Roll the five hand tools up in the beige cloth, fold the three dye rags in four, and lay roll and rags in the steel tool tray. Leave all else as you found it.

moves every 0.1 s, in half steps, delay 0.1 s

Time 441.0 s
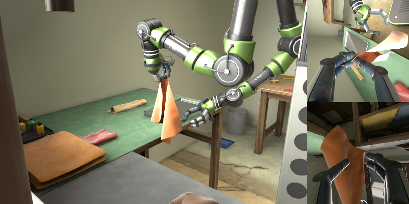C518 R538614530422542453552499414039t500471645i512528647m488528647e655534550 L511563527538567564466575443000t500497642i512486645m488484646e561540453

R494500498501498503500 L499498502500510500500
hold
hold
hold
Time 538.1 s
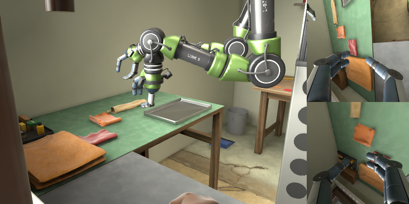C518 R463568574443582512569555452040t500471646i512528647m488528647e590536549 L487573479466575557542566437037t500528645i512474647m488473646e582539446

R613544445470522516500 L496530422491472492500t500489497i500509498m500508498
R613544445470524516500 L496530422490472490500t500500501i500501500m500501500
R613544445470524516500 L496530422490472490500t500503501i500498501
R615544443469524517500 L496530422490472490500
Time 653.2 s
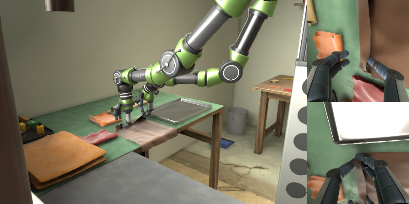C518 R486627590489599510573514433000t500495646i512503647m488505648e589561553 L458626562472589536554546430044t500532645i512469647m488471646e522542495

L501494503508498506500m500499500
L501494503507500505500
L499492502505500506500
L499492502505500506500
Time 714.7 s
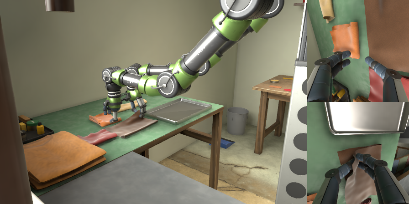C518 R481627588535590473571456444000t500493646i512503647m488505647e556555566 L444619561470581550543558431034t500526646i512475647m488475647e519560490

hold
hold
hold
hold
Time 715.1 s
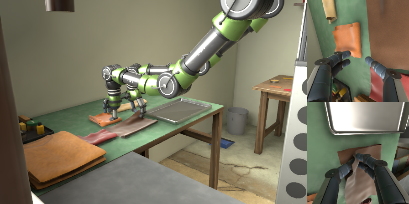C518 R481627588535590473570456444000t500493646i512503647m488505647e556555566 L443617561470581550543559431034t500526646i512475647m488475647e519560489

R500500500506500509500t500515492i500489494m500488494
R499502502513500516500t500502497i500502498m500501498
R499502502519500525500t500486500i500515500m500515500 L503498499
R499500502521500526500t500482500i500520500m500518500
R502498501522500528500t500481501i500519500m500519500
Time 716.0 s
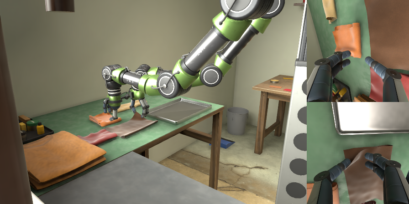C518 R480627589513599490578484439034t500473645i512525646m488525647e570568560 L444617562470581550543559431034t500526646i512475647m488475647e519560489

R502492501521500526500t500501500
R501492498520500528500
R501492498521500526500
R501494498514500519500
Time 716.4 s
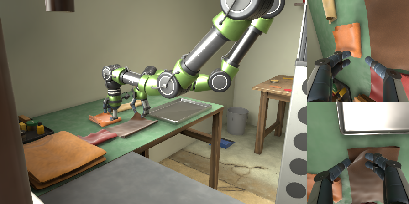C518 R480626589498600502579503438034t500474645i512525646m488525647e579574556 L443617562470581550543559431034t500526646i512475647m488475647e519560489

R503496499
hold
R501500498502500501500
hold
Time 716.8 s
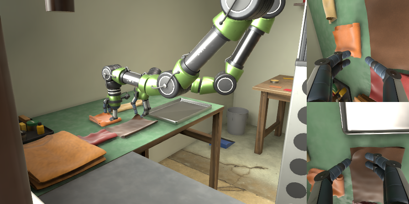C518 R479626590489599508578513439033t500474645i512525646m488525647e583576554 L444617562470581550543559431034t500526646i512475647m488475647e519560489

hold
R503498499
hold
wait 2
R503498499
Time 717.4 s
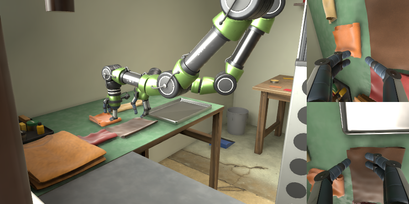C518 R480626590489599508578514439033t500474645i512525646m488525647e584576554 L443617562470581550543559431034t500526646i512475647m488475647e519560489

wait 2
R495498507501500503500 L505494493501500503500
R488498514504500505500 L506490487
R472498527508500510500 L511482476504500505500
R461496536511500515500 L518474466507500505500
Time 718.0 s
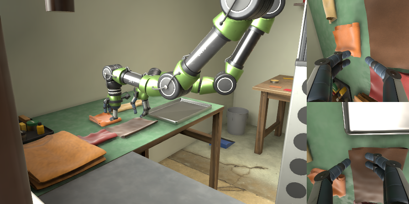C518 R478626591488599509578515439033t500474645i512525646m488525647e583576554 L444616560469581550542559431034t500526646i512475647m488475647e520561489

R461490536510500514500 L528476452508500506500
R467480526508500510500t500495500i500504500m500505500 L538478438510500507500t500504500i500496500m500497500
R477472513504502505500t500487500i500513500m500513500 L545482431510500507500t500512500i500488500m500488500
R483470503502504501500t500479500i500520500m500521500 L550486427510500507500t500513500i500487500m500487500
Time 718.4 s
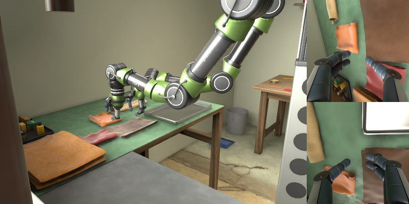C518 R472624597481597514577524440038t500472645i512527647m488527647e580574556 L448612553466577554541564434038t500528646i512473647m488473647e526568482

R491470492497514498500t500476500i500525500m500525500 L552492429510502507500
R497472483492524497500t500482500 L556500429509502504500
R503474475491534496500 L558504430508504503500
R505474472491536496500 L559506432507504505500t500501500
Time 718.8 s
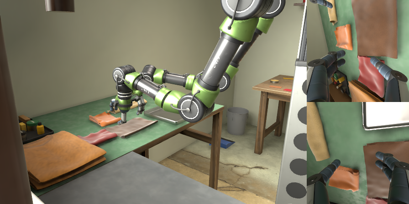C518 R470619595483598514571522433088t500447646i512552647m488552647e577573556 L457611541464573558538568438060t500539646i512462647m488462647e537576471

R504474469491536496500 L559506432505504503500
R504476469489538495500 L558508433505504503500
R504480462489540495500 L556508436505502503500
R503486453489542495500 L553510444507504505500
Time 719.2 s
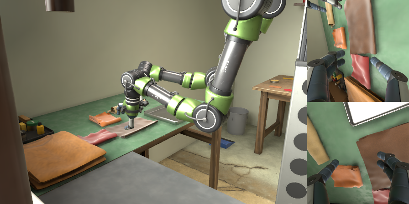C518 R471616590488599511556516418092t500445646i512554647m488554647e573571554 L466612530464570561535571439061t500540646i512462647m488462647e548581461

R504496445490542493500 L550512449
R504500437490544493500 L546514454505504503500
R505504433490546493500 L547514457506502502500
R503504432490546493500 L547514457506502502500
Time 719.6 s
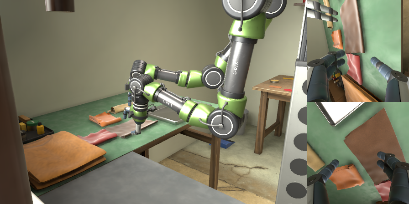C518 R471615581494600507534509407092t500445646i512554647m488554647e568567552 L474614521464568564533574441061t500540646i512462647m488462647e559583453

R504506430488546492500 L547514457506502502500
R504504435490546493500 L546516458505504503500
R504506445492546494500 L538514466505504503500
R503510461493546495500 L534512472505502503500
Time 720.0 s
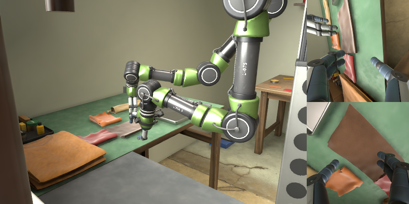C518 R472616570498600502509502400092t500445646i512554647m488554647e561563548 L481617514464565567531576443061t500540646i512462647m488462647e569584447

R503512475497546498500 L525510481
R500514486498546499500 L522510486503500502500
R500516490500546500500 L518508488
R498516492500548500500 L518508488
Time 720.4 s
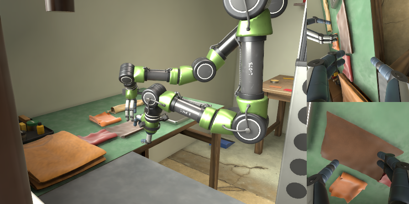C518 R471619565500600501482501402092t500445646i512554647m488554647e556558546 L485619511464563569529578444061t500540646i512462647m488462647e576583444

R501516491500546500500 L518508488502500501500
R503514492500544500500 L517506490503500502500
R502510494500534500500 L515506493
R502506497500524500500 L511504495
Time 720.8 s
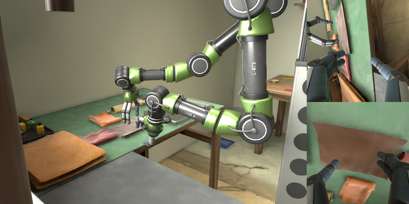C518 R471621564500600501457501410092t500445646i512554647m488554647e550552546 L487620509463562569529579445061t500540646i512462647m488462647e580583442

R501502498500514500500
hold
hold
hold
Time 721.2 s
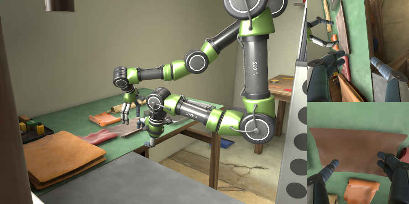C518 R471622563500600501450501414092t500445646i512554647m488554647e547549546 L488621509463561570529579446061t500540646i512462647m488462647e581582442

hold
hold
hold
L503500502
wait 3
R503502499
R503506499
R502514501497500501500
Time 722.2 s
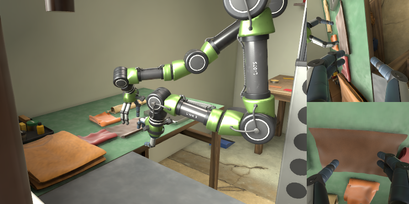C518 R471622563500600501450501414092t500445646i512554647m488554647e547549546 L488621509463561570529579446061t500540646i512462647m488462647e581582442

R502518501
R501522503
R501522503
R501520503
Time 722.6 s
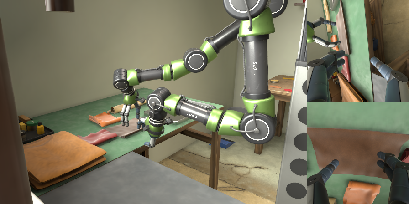C518 R471625563500600500450500414092t500445646i512554647m488554647e546547547 L488621509463561570529579446061t500540646i512462647m488462647e581582442

R502514501
hold
R503502499
hold
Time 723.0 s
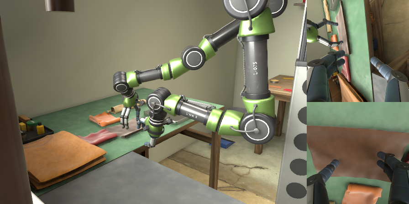C518 R470628564500600500450500414092t500445646i512554647m488554647e544544547 L488621509463561570529579446061t500540646i512462647m488462647e581582442

hold
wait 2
R503502502
R503504502
R504506501
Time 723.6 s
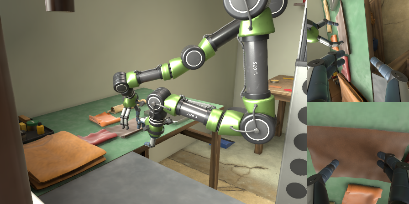C518 R470629564500600500450500414092t500445646i512554647m488554647e543544547 L488621509463561570529579446061t500540646i512462647m488462647e581582442

R503504499
R503504499
R503504499
R503506499
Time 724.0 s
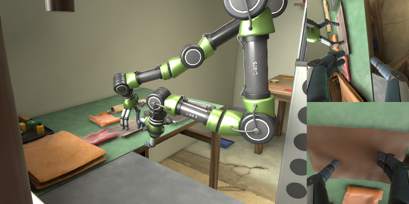C518 R470630564500600500450500414092t500445646i512554647m488554647e542543547 L488621509463561570529579446061t500540646i512462647m488462647e581582442

R504506501
R504504501
R504504501
R503504499e474456502
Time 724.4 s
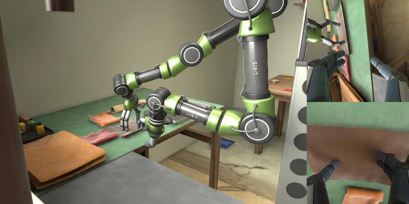C518 R470631564500600500450500414092t500445646i512554647m488554647e541541547 L488621509463561570529579446061t500540646i512462647m488462647e581582442

R504506501e470446501
R504498501e504506501
Re517528500
hold
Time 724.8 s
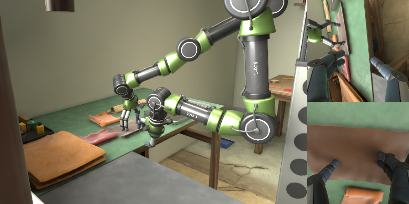C518 R470631564500600499450499414092t500444645i512554647m488554647e538535547 L488621509463561570529579446061t500540646i512462647m488462647e581582442

Rt500501500
R507498500
hold
Rm500499500
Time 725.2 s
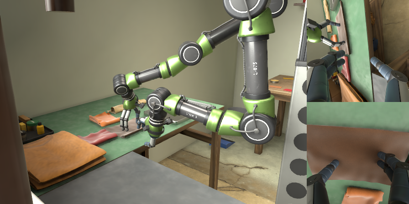C518 R470631564500600499450499414092t500445645i512554647m488554647e540540547 L488621509463561570529579446061t500540646i512462647m488462647e581582442

R508498498
R512500496
R519500494500498500500
R526500491500496500500
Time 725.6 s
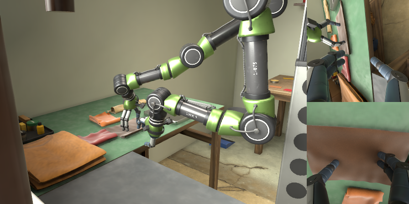C518 R471631563500600499450500414092t500445645i512554647m488554647e542542547 L488621509463561570529579446061t500540646i512462647m488462647e581582442

R530500489499494502500
R531500487500492500500
R531500487500490500500
R531500487500490500500
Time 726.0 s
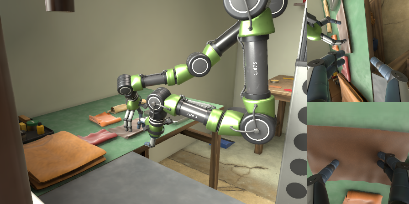C518 R475631562500600499453499412092t500445645i512554647m488554647e550552546 L488621509463561570529579446061t500540646i512462647m488462647e581582442

R528500488500486500500t500499500
R527500489500482500500
R524500490500476500500
R522500489500474500500
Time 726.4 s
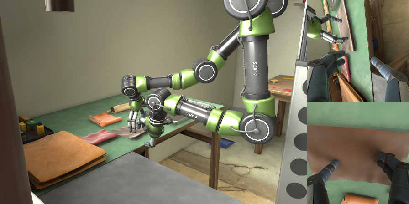C518 R479631560500600499460499408092t500445645i512554647m488554647e557559545 L488621509463561570529579446061t500540646i512462647m488462647e581582442

R520500489500472500500
R518500488500470500500
R518500488500468500500
R518500488500470500500t500501500
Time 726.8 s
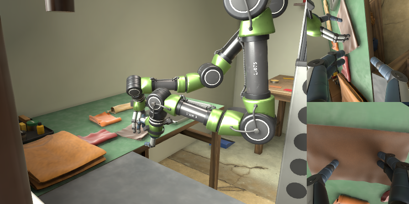C518 R482631558500600499475499403093t500444645i512554647m488554647e563564544 L488621509463561570529579446061t500540646i512462647m488462647e581582442

R518500488500470500500
R517500490500470500500
R514500490500470500500
R511500491500470500500
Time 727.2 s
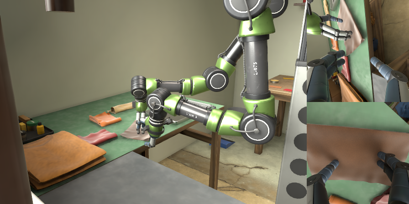C518 R484631556500600499493499400092t500445645i512554647m488554647e569569543 L488621509463561570529579446061t500540646i512462647m488462647e581582442

R510500492500470500500
R509500494500470500500m500501500
R509500494500470500500t500501501
R509500494499470502500
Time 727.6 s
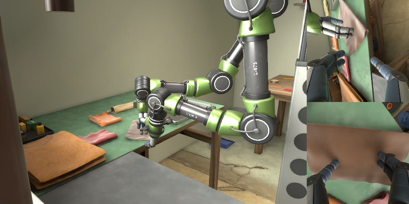C518 R486631555501600499510499400092t500445645i512554647m488554647e573571543 L488621509463561570529579446061t500540646i512462647m488462647e581582442

R507500493499470502500
R506500495500468500500t500501500
R506500495500468500500
R508500496500470500500
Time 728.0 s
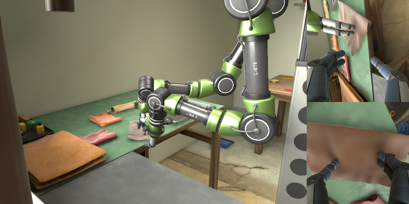C518 R487631554501600499527499404092t500445646i512554647m488554647e577573543 L488621509463561570529579446061t500540646i512462647m488462647e581582442

R508500496499470502500m500499500
R509500494499470502500
R509500494500470500500
R506500495500470500500
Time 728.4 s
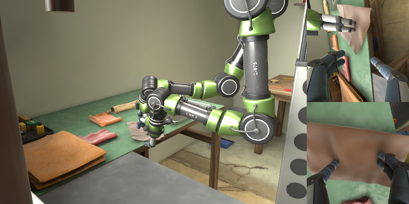C518 R488631553500600499543499410092t500445646i512554647m488554646e581575543 L488621509463561570529579446061t500540646i512462647m488462647e581582442

R506500495500470500500
R505500496499470502500
R505500496499470502500
R505500496500470500500m500501500
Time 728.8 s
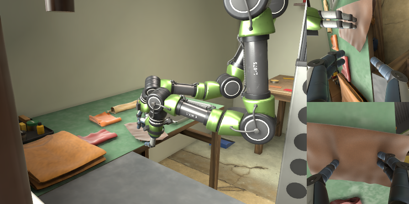C518 R488631552500600500558499419091t500445646i512554647m488554646e584577543 L488621509463561570529579446061t500540646i512462647m488462647e581582442

R505500496500470500500
R506500495500470500500
R505500496500470500500
R505500496500470500500t500500499
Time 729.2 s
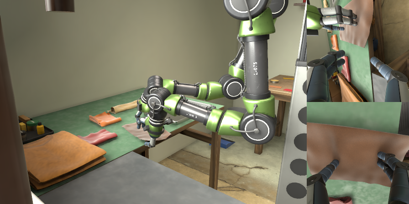C518 R489631551501600500571499430092t500445646i512554647m488554647e587578544 L488621509463561570529579446061t500540646i512462647m488462647e581582442

R507500497500470500500
R505500496499472502500
R505500496499478502500m500499500
R504500498499486502500
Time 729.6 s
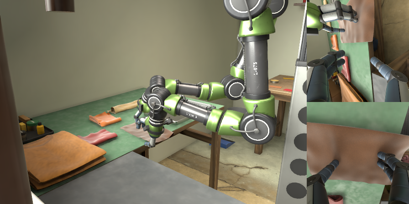C518 R490631550501600500582499443092t500445645i512554647m488554646e590579544 L488621509463561570529579446061t500540646i512462647m488462647e581582442

R503500499500492500500t500500501
hold
hold
Ri500499500
